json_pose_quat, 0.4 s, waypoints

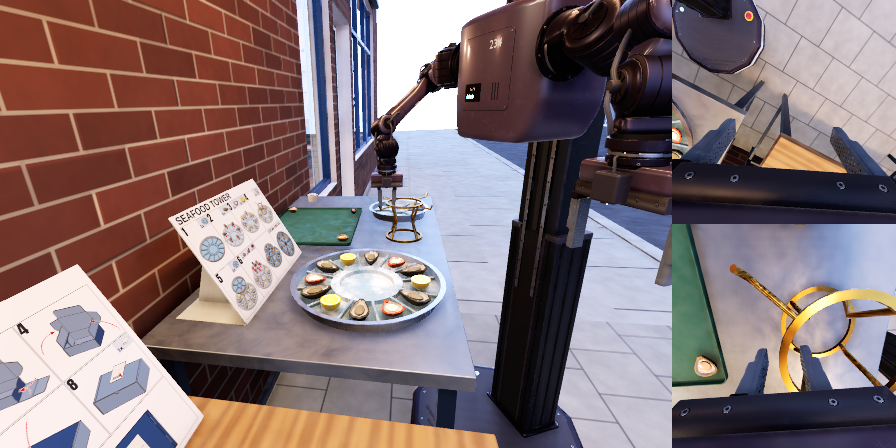R 194 -421 122, 0 0 -100, -92 40 0, 36. L 213 412 278, 0 0 -100, 0 100 0, 110. Base. Camera 663 727 482, -22 -92 -33, -97 25 -5
{"right": {"position": [0.194, -0.421, 0.122], "rotation": [0.001, 0.550, -0.835, -0.001], "gripper": 0.036}, "left": {"position": [0.213, 0.412, 0.278], "rotation": [0.001, 0.000, -1.000, 0.000], "gripper": 0.110}, "base": [0.000, 0.000, 0.000]}

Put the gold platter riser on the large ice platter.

{"right": {"position": [0.194, -0.422, 0.122], "gripper": 0.000}}
